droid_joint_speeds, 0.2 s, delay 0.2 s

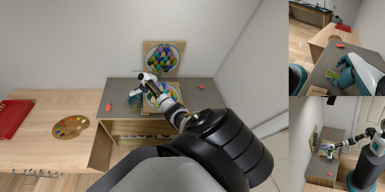R joints 21 26 69 65 -84 -46, 455 -298 44, -26 27 -93, 73 69 0, 26, tips 15 18 124, 15 75 125, 7 43 74, -10 40 66, -21 39 59. Torso joints 451. Base. Head -40 52. Camera 49 -53 746, 47 -39 -79, -64 -77 0

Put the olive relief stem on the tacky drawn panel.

[0.05, -0.06, -0.26, -0.04, 0.11, -0.18, 0.73, 0.000, 0.000, 0.000, 0.000, 0.000, 0.000, 0.000, 0.000, 0.000, 0.000, 0.000, 0.000, 0.000, 0.000, 0.000, 0.000, 0.000, 0.000, 0.00, 0.00, 0.00]
